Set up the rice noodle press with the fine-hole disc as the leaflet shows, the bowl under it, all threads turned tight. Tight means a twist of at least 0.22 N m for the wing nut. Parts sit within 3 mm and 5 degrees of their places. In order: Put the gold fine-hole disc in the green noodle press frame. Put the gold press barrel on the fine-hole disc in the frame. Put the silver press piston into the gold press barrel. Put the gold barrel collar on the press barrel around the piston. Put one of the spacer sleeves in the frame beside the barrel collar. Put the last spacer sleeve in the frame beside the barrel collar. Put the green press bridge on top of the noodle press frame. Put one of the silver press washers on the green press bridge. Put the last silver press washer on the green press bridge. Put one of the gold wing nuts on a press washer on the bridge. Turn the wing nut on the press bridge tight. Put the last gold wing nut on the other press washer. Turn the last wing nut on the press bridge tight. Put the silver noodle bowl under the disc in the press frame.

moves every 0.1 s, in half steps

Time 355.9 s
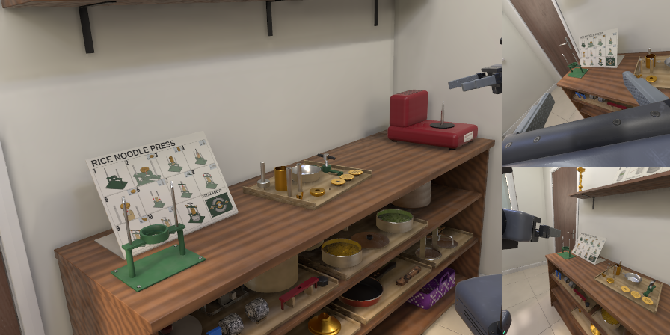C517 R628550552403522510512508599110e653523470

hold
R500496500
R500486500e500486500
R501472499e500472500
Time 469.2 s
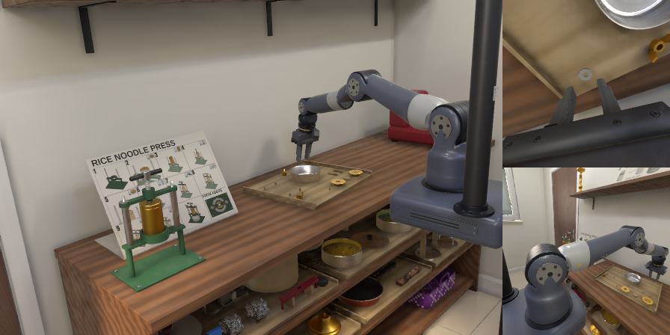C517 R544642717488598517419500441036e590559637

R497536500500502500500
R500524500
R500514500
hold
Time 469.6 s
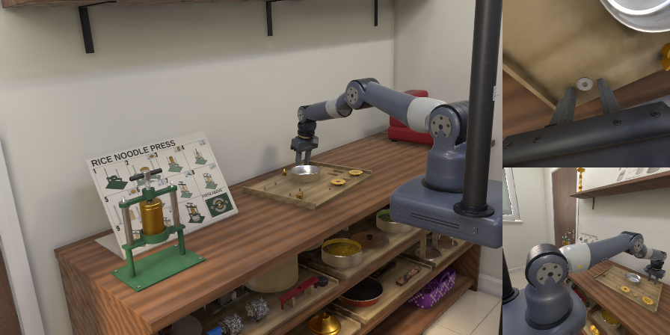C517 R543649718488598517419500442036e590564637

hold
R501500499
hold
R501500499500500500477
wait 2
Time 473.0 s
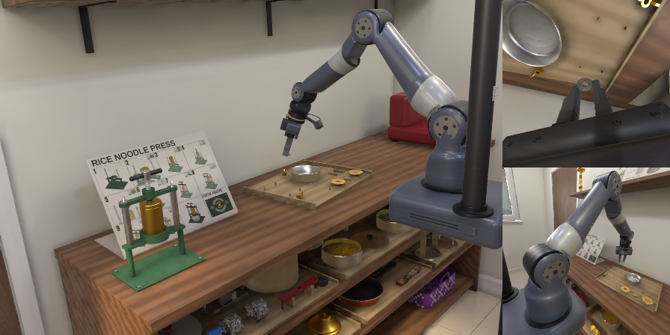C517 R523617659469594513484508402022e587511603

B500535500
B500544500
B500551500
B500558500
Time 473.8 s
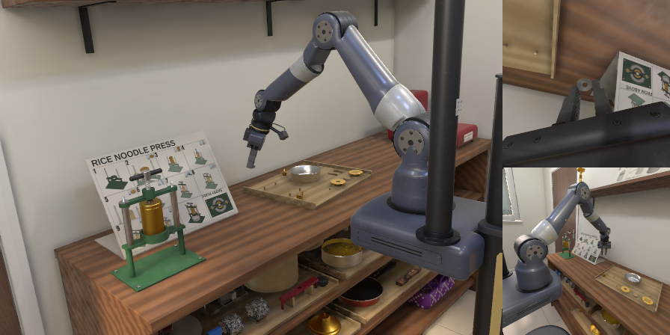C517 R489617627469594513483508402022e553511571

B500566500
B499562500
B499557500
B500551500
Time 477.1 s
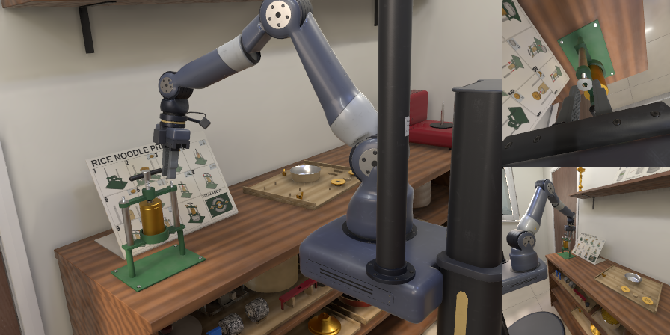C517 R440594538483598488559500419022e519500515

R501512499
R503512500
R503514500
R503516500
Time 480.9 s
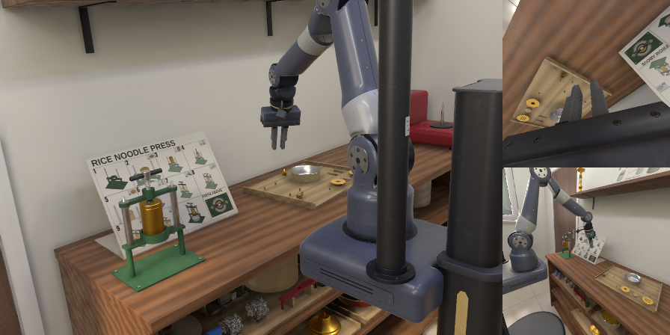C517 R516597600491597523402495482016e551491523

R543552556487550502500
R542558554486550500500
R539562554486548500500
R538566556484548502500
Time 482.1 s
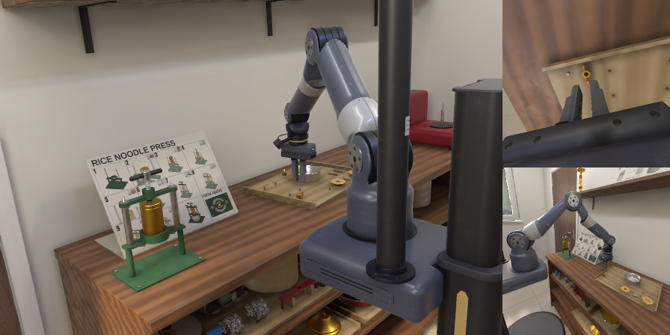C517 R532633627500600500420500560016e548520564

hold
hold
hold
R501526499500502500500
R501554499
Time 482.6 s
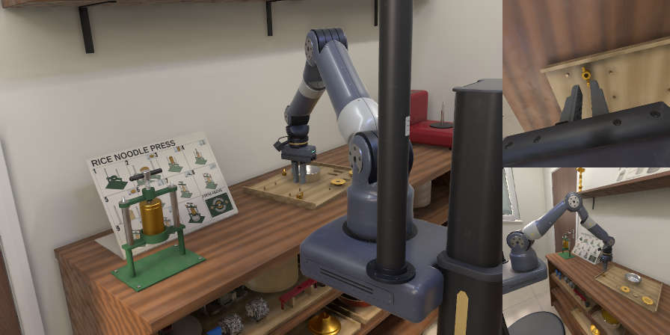C517 R532637626500600500421500561016e548521565

R501560499500502500500
R500544500
R499528499
R499514499
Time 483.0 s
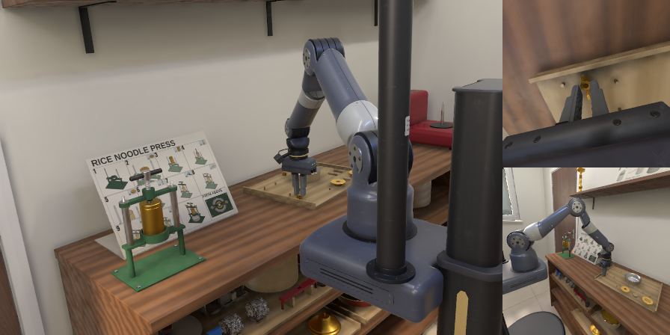C517 R532646627500600500421500561016e547527569

R500506497
hold
hold
R501498499
R501498499500502500484
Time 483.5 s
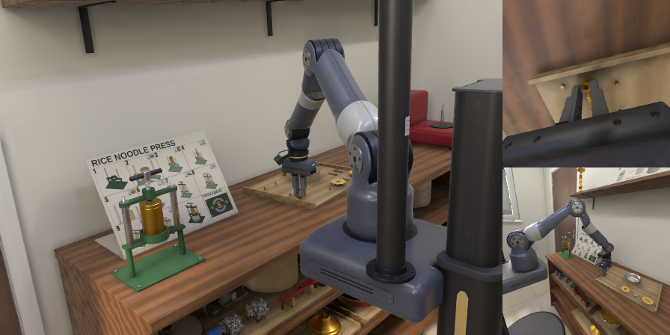C517 R532646627500600500421500561015e547528569

hold
hold
hold
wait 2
R501496499
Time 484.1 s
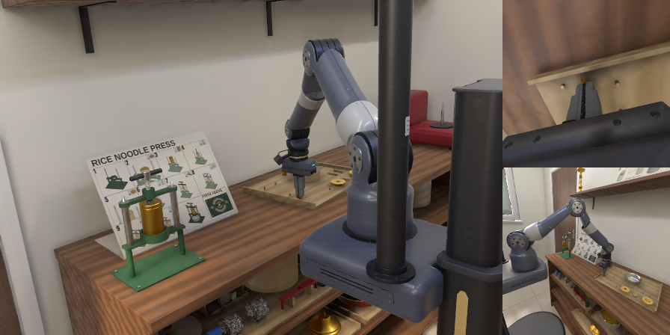C517 R532646627500600500422500562003e547528569

R501476499501498501500
R500452497501496501500
R491420492504488501500
R483394483507480501500
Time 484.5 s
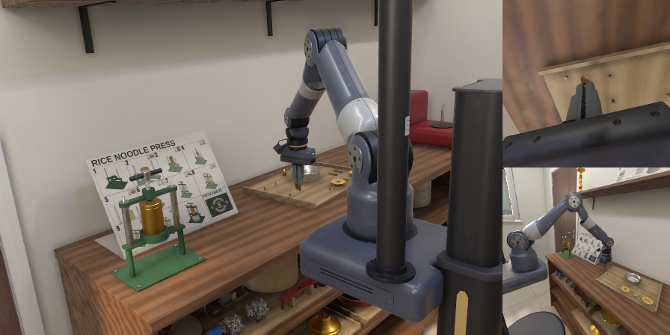C517 R531633626499600503418498557003e547521565

R474380475510474501500
R467380468513472501500
R458384463514470503500
R450390457514468503500
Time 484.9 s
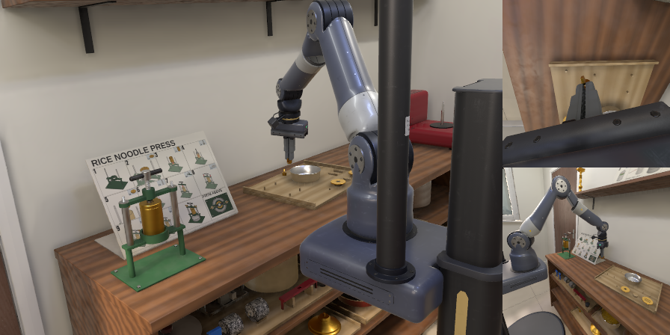C517 R523608619496599512407492537003e548504548

R440396447514466503500
R434404439514466503500
R428412433513464504500
R425420431513464504500
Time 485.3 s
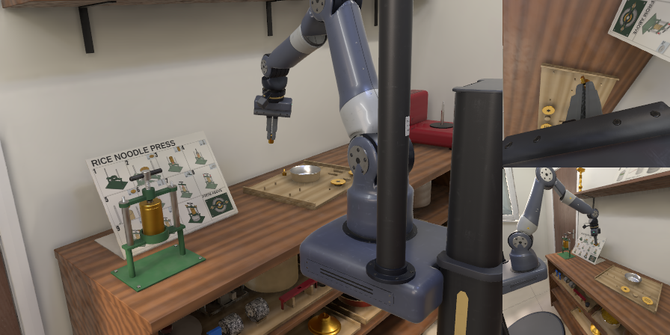C517 R508588605490597521401487510003e548493528

R418432427513462504500
R412442421510462504500
R409460415506462503500
R406476413504462501500
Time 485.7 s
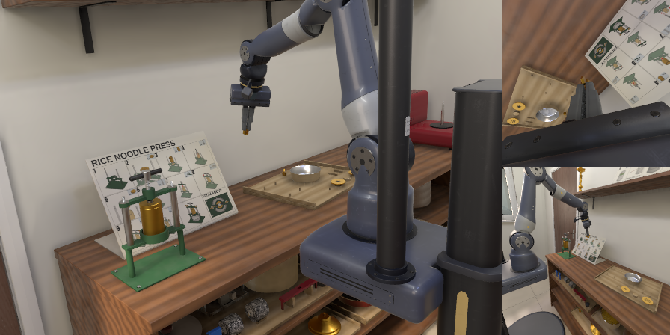C517 R489577587481595524403486481003e549488514

R404490410501462499500
R403498407499460499500
R405500408497460497500
R408502408496462493500
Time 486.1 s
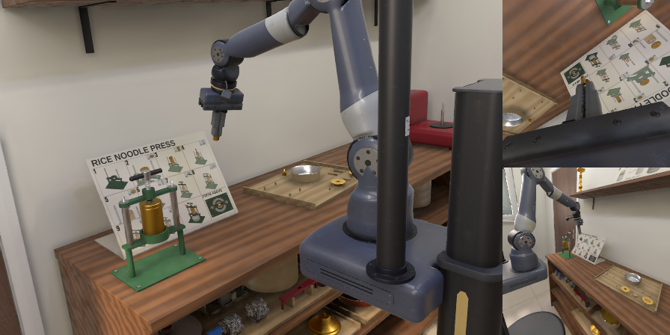C517 R468576567478596518412488453003e545488510

R405502406496462490500
R406502407494462489500
R408502408493462487500
R408502408493464487500
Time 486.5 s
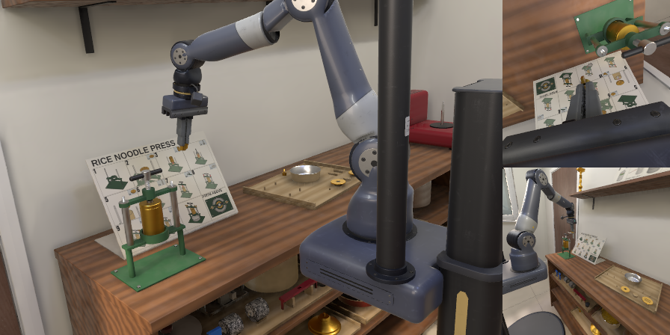C517 R448576547483598509428494431003e533492510

R409502407494466486500
R409502407494466486500
R412506410496468487500
R415514412497470486500
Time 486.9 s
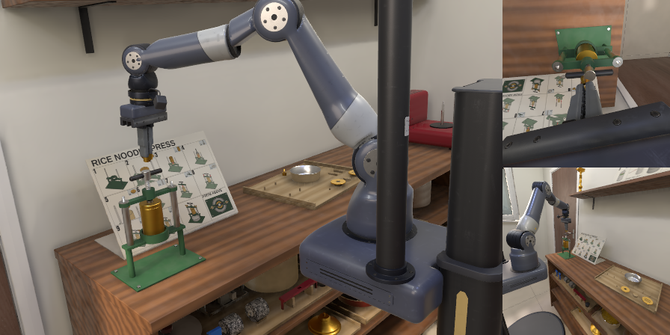C517 R428577527493600502447498415003e515501507

R425532422497474489500
R439550439497476492500
R464560462497482494500
R487556485499488496500
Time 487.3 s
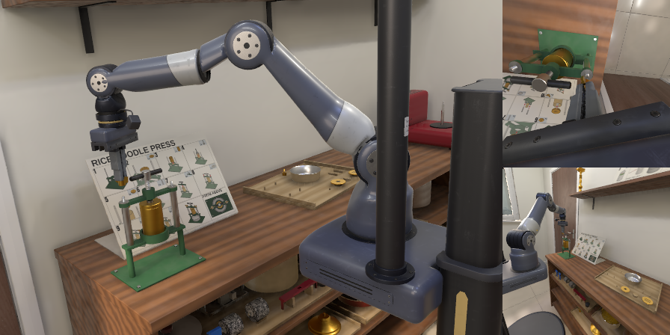C517 R416588516500600500461500408003e499513504

R500534497500494500500
R503510500
hold
R503496500500500500500
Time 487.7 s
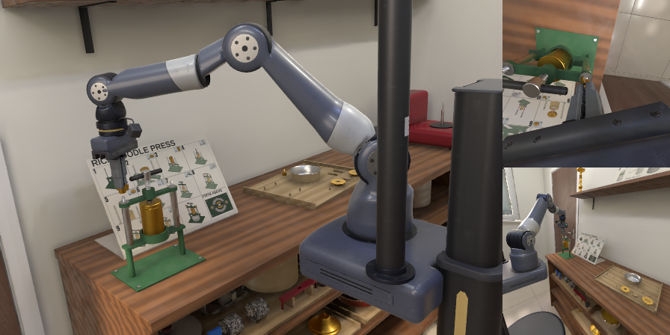C517 R416591515499600500463500407003e498515504

hold
R503500500
R501506501
R501510501
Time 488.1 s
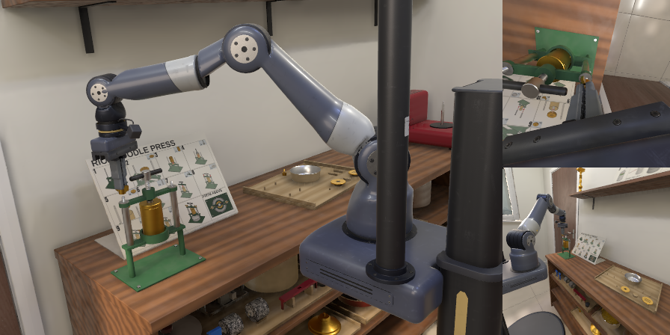C517 R416592515500600500463500407003e498515504

R501510501
R501510501
R503510500
R503510500
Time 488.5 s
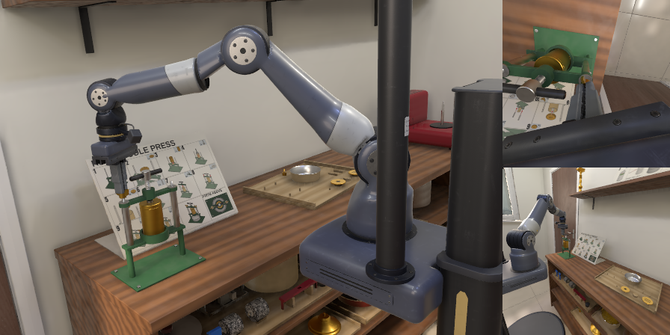C517 R416595516500600500463500407003e497516504

R503510500
R503508500
hold
R501502499500506500500
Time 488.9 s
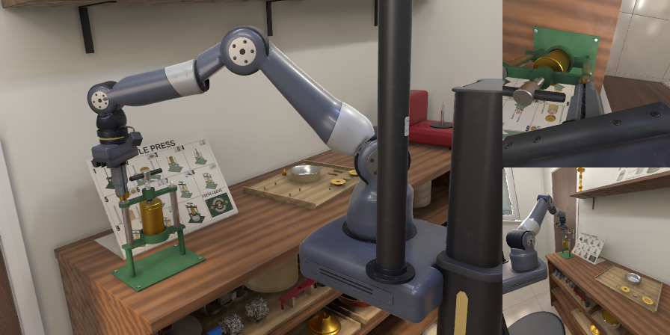C517 R416596516500600500462500407003e497516504

R503502500500542500500
R503502500500582500500
R503502500500602500500
R503502500499598501500
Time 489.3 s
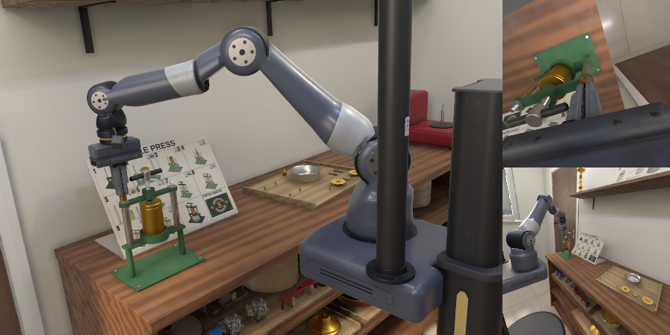C517 R416596516500600501417501444003e497516504

R503502500499562501500
R501502499500524500500
hold
hold
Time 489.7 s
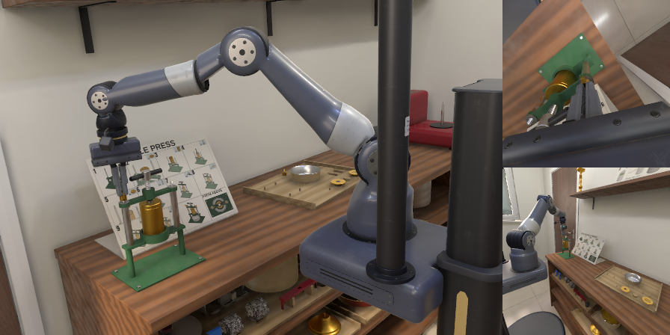C517 R416596516500600501408501460003e497516504

R501502499499500501510
hold
hold
hold
R504500501503494497500
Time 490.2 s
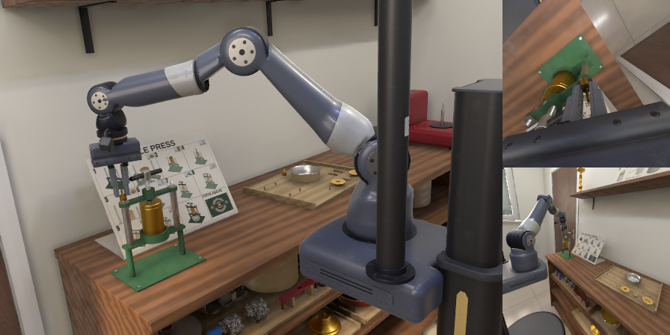C517 R416596516500600500408500460013e497516504

R504496499510462484500
R503494497516432474510
R500496497512448481500
R503496500
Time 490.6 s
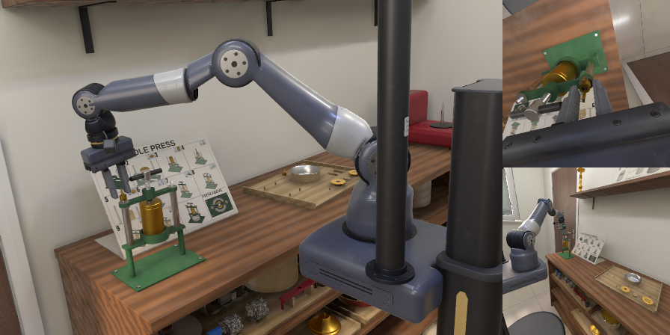C517 R415596515511599510427515433023e492522501

hold
R503500500500500500500
R503512500
R507520498
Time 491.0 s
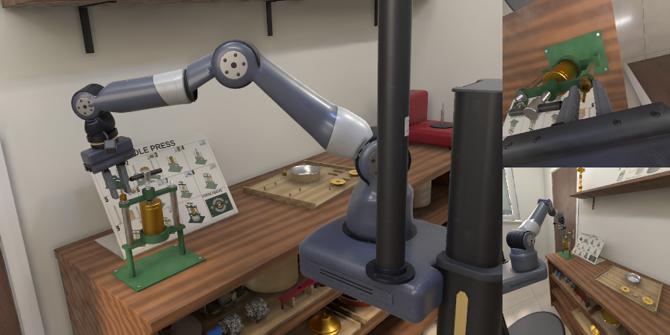C517 R416597515511599511428516432023e492522501

R518516487
R522508471500500500507
R506502465
R484500468500500500511
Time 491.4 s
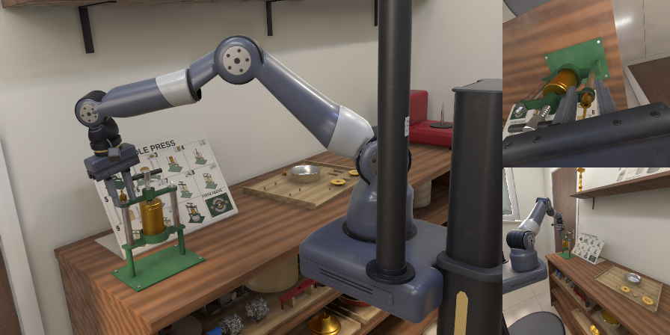C517 R418599510512599511428516432030e493520499

R473500471
R470500477
R469498498
R469498520
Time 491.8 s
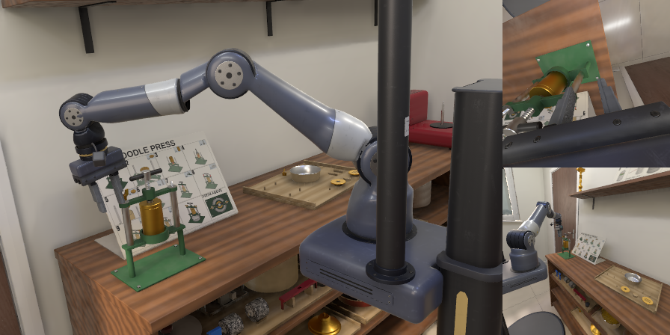C517 R411600506512599511428516432037e488528497

R471498536
R474498539
R494500535
R516500529
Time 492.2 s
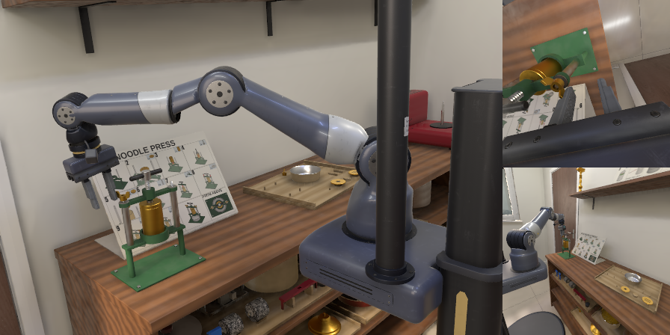C517 R406600513512599510428516432037e483536501

R529496528
R533496521
R535496501
R539498479
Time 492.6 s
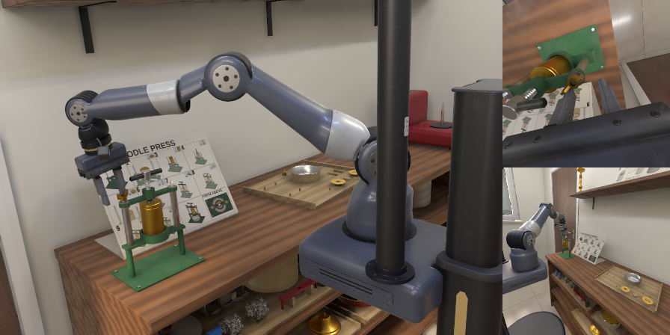C517 R412600517511599510428515432037e488527502

R538498467
R532498461500500500500
R512496464
R490498470
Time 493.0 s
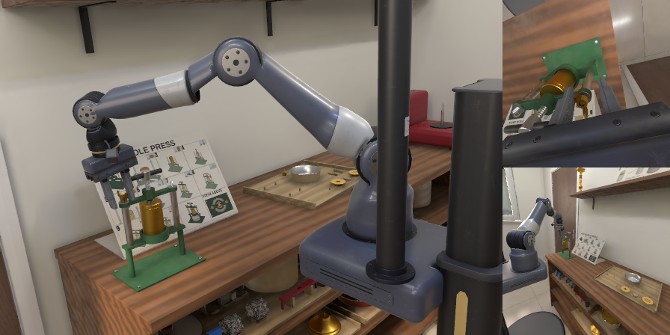C517 R417600510511599511428515432038e492521499

R478500474
R474500478
R472498501
R469498523
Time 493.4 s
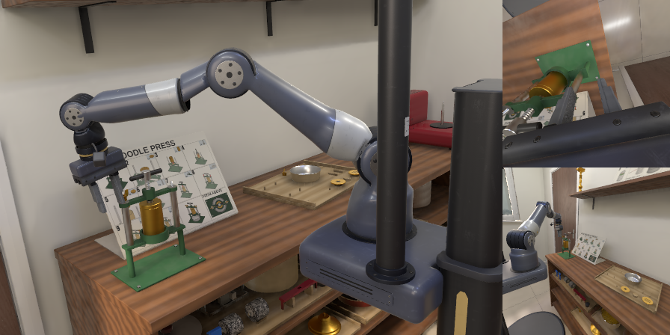C517 R411600506512599511428516432037e488527497

R471498536
R474498539
R494498535
R515498531
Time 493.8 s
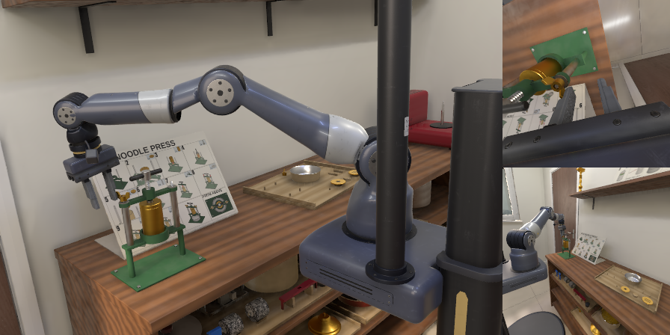C517 R406600513512599511428516432037e484535501

R527496526
R533498521
R535498501
R538496481
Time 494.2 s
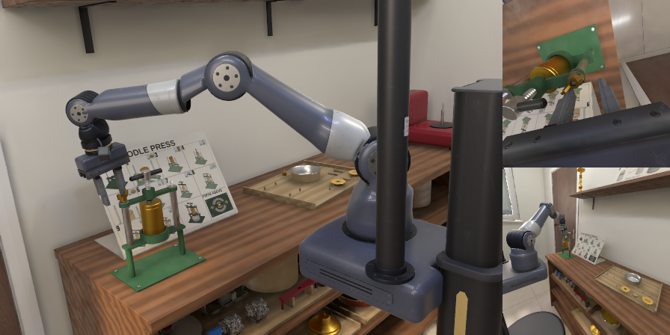C517 R412600517511599511428515432037e488527502

R538496467
R533496460
R512498464
R490498470
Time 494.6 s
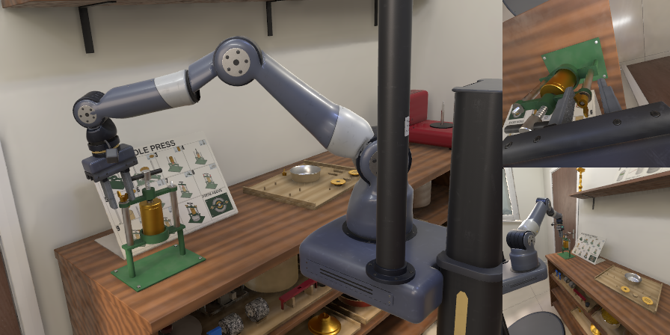C517 R417600510511599511428516432038e492521499

R478500474
R473500479
R470498502
R471498522
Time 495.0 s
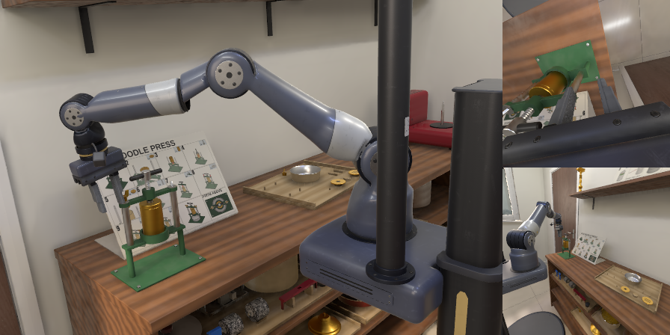C517 R411600506511599511428516432037e488528497

R472498534
R474498539
R492498537
R515498531
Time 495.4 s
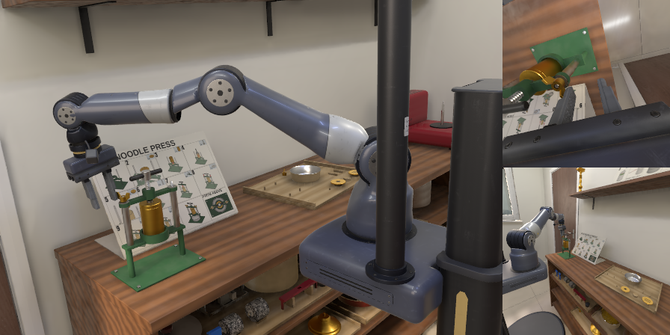C517 R406600513512599511428516432037e484535501

R527496526
R533496521
R535498501
R536498480
